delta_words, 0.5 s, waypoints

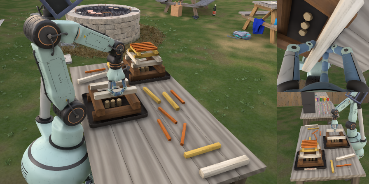R -106 614 1007, 0 100 0, 33 0 -94, 23, tips 0 -29 146, 7 13 140, -6 13 140. Base. Camera 763, 1 52 86, 100 -2 0

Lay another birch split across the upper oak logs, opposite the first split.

R down 28 ccw 1 close 14t500516494i500493498m500493498 B500500500
